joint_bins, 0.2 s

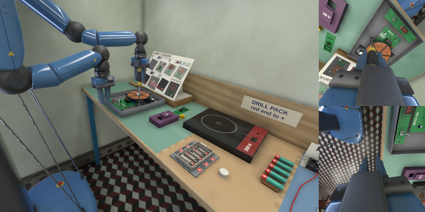R joints -16 -12 117 0 -105 -82, 351 -138 971, 0 0 -100, 99 15 0, 24. L joints -32 44 52 0 -96 -121, 588 -97 1041, 0 0 -100, -46 89 0, 30. Torso joints 845. Base. Camera 80 -839 1295, 61 67 -43, 76 -65 7

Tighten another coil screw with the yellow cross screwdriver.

128 128 127 128 128 128 65 128 128 127 128 129 214 1 128 128 128 128
